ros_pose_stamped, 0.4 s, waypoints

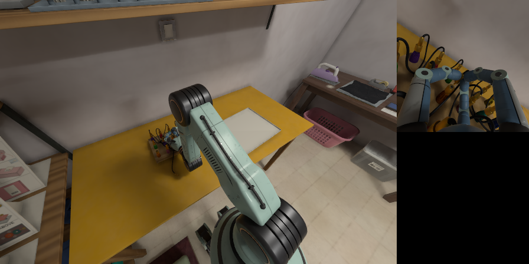R 567 5 117, 100 -3 -3, -2 -99 11, 4, tips 0 -12 131, 7 7 132, -5 6 132. Base. Head -34 49. Camera 38 166 713, 55 -37 -75, -56 -83 0
pose: {position: {x: 0.5667, y: 0.0046, z: 0.1174}, orientation: {x: 0.718, y: 0.032, z: 0.694, w: 0.049}}
gripper: {position: 0.0038}
thumb: {thumb_x: 0.0000, thumb_y: -0.0120, thumb_z: 0.1314}
index: {index_x: 0.0067, index_y: 0.0068, index_z: 0.1316}
middle: {middle_x: -0.0051, middle_y: 0.0063, middle_z: 0.1317}
base: {forward: 0.0000, left: 0.0000, turn_left: 0.000}
head: {pan: -0.594, tilt: 0.852}

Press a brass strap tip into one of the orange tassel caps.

pose: {position: {x: 0.5640, y: 0.0066, z: 0.1149}, orientation: {x: 0.717, y: 0.035, z: 0.694, w: 0.046}}
gripper: {position: 0.0000}
thumb: {thumb_x: 0.0000, thumb_y: 0.0000, thumb_z: 0.1236}
index: {index_x: -0.0071, index_y: -0.0038, index_z: 0.1184}
middle: {middle_x: 0.0071, middle_y: -0.0043, middle_z: 0.1186}
base: {forward: -0.0001, left: 0.0001, turn_left: 0.000}
head: {pan: -0.593, tilt: 0.851}
